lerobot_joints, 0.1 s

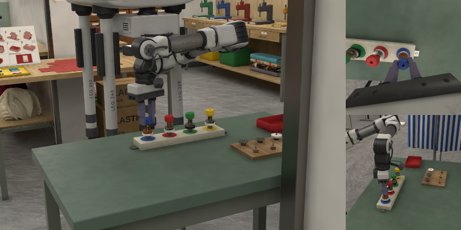R joints -29 108 84 118 72 86 -103, 594 -223 85, 0 0 -100, 24 -97 0, 26. Torso joints 575. Base. Camera 1895 -847 500, -84 46 -27, 49 87 -3
{"j1.pos": -29.4, "j2.pos": 108.0, "j3.pos": 84.3, "j4.pos": 118.1, "j5.pos": 71.5, "j6.pos": 86.2, "j7.pos": -103.1, "grip.pos": 24, "t1.pos": 575.1, "forward.pos": 0.0, "left.pos": 0.0, "turn_left.pos": 0.0}

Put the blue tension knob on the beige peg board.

{"j1.pos": -29.3, "j2.pos": 109.0, "j3.pos": 84.5, "j4.pos": 117.9, "j5.pos": 70.8, "j6.pos": 85.6, "j7.pos": -131.3, "grip.pos": 15, "t1.pos": 574.3, "forward.pos": -0.1, "left.pos": -0.1, "turn_left.pos": 0.0}
